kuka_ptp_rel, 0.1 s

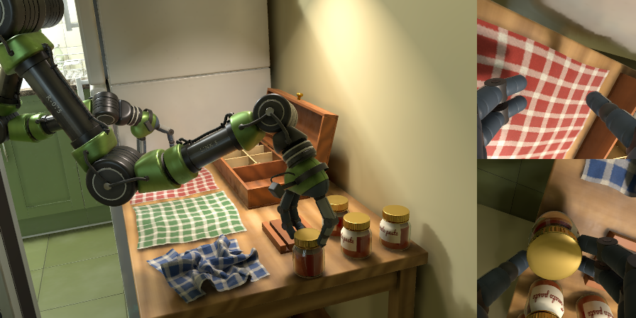R joints 21 21 94 -26 -84 -142, 577 -463 80, 0 0 -100, -45 89 0, 43, tips 0 -33 144, 12 28 146, -12 26 146. L joints -22 -36 139 -46 -56 -128, 371 213 66, 39 13 -91, 86 31 41, 59, tips 0 39 145, 12 -37 147, -12 -37 147. Torso joints 586. Base. Camera 267 -1222 522, 22 92 -33, 96 -26 -7

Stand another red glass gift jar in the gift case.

R: PTP_REL {A1 -0.03, A2 0.19, A3 0.31, A4 0.01, A5 -0.46, A6 -0.19}
R: GRIP(28.2)
L: GRIP(59.3)
